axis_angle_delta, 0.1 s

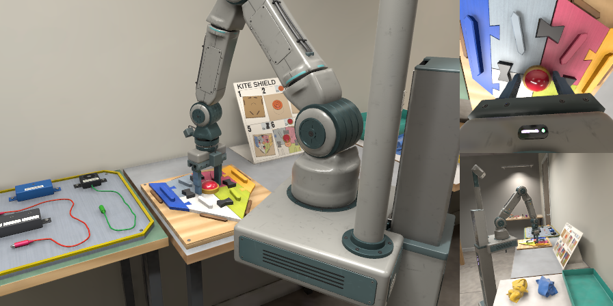R 429 -68 40, 1 0 -100, -21 -98 0, 67. Base. Camera -198 815 569, 49 -79 -37, -85 -52 -1

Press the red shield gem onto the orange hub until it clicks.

position: 0.0 0.0 0.5
base: 0.0 0.0 0.0
